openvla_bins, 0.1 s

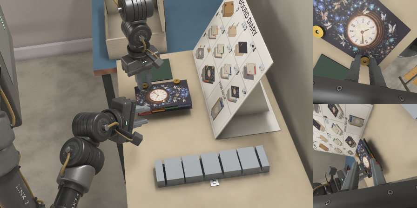R -34 30 1366, 58 -12 81, -15 96 25, 25. L -37 -62 1570, 10 71 69, -87 40 -29, 19. Base. Camera 1100, -9 -72 -69

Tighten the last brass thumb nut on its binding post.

128 128 128 128 128 128 58 129 128 128 132 158 156 0 128 128 128
